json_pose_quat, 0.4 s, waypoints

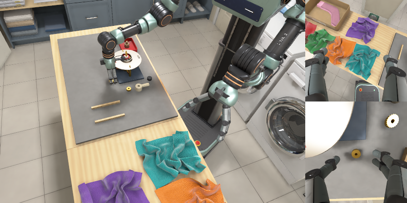R 549 -362 60, 0 0 -100, 39 92 0, 77, tips 0 -48 145, 12 46 147, -12 47 147. L 603 239 349, 58 0 -82, 0 -100 0, 126, tips 0 75 145, 12 -74 147, -12 -74 147. Base. Camera 1025 380 933, -47 -41 -78, -72 69 7
{"right": {"position": [0.549, -0.362, 0.060], "rotation": [0.001, 0.199, 0.980, 0.001], "gripper": 0.077, "thumb": [0.000, -0.048, 0.145], "index": [0.012, 0.046, 0.147], "middle": [-0.012, 0.047, 0.147]}, "left": {"position": [0.603, 0.239, 0.349], "rotation": [0.001, -0.953, 0.000, -0.304], "gripper": 0.126, "thumb": [0.000, 0.075, 0.145], "index": [0.012, -0.074, 0.147], "middle": [-0.012, -0.074, 0.147]}, "base": [0.000, 0.000, 0.000]}

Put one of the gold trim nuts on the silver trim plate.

{"right": {"position": [0.549, -0.362, 0.058], "rotation": [-0.002, 0.197, 0.980, 0.000], "gripper": 0.067, "thumb": [0.000, -0.043, 0.145], "index": [0.012, 0.041, 0.147], "middle": [-0.012, 0.041, 0.147]}, "left": {"rotation": [0.002, -0.954, 0.000, -0.300]}, "base": [0.000, 0.001, 0.000]}
